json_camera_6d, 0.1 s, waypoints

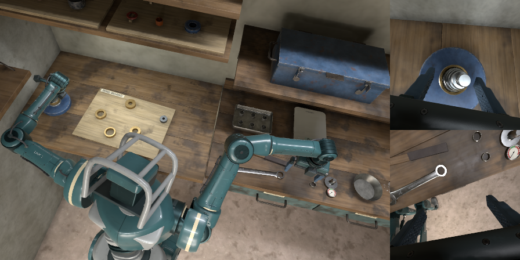R 427 174 1130, -8 51 86, 94 33 -11, 110. L -693 -158 1375, -54 26 80, 38 -77 51, 72. Base. Camera 2096, 8 -51 -86
{"right": {"position": [0.427, 0.174, 1.130], "rotation": [0.338, -0.795, 0.504, 0.938, 0.329, -0.109], "gripper": 0.110}, "left": {"position": [-0.693, -0.158, 1.375], "rotation": [-0.749, -0.580, -0.319, 0.379, -0.771, 0.511], "gripper": 0.072}, "base": [0.000, 0.000, 0.000]}

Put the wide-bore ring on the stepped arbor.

{"right": {"position": [0.427, 0.175, 1.131], "rotation": [0.338, -0.795, 0.504, 0.938, 0.329, -0.109], "gripper": 0.110}, "left": {"position": [-0.690, -0.179, 1.339], "rotation": [-0.748, -0.585, -0.315, 0.389, -0.770, 0.506], "gripper": 0.072}, "base": [-0.001, 0.000, 0.000]}
